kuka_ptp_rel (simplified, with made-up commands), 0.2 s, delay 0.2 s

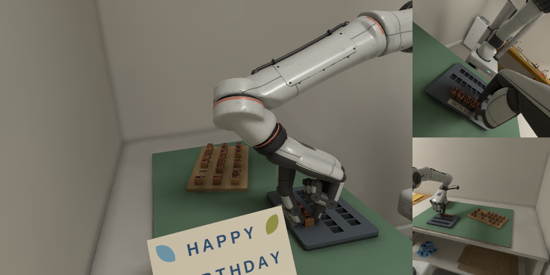R joints 1 35 74 -47 140 132, 558 -1 50, -2 5 -100, -99 14 3, 6, tips 21 46 177, 22 83 179, 9 63 89, -14 61 80, -31 60 72. Torso joints 410. Base. Camera 890 456 431, -25 -91 -34, -95 30 -9

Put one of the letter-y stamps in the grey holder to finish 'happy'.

PTP_REL {A1 -0.01, A2 -0.50, A3 0.00, A4 -0.70, A5 0.97, A6 -0.65}
GRIP(12.0)
SET_thumb({thumb_x -0.2, thumb_y -3.4, thumb_z 0.0})
SET_index({index_x -0.5, index_y 5.1, index_z -0.7})
SET_middle({middle_x 0.0, middle_y -0.5, middle_z 1.6})
SET_ring({ring_x 0.0, ring_y 0.2, ring_z 1.0})
